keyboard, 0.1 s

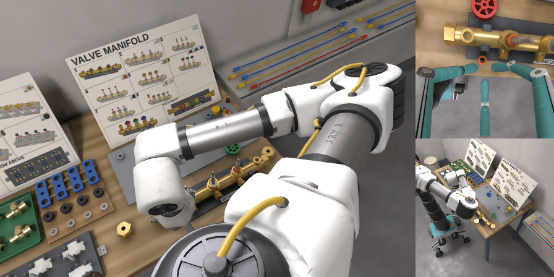R -80 708 254, 4 99 16, 99 -6 10, 25, tips 0 -19 199, 17 9 200, -16 10 199. Base. Camera 769, -3 81 59, 100 3 0

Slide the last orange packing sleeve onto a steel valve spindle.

-
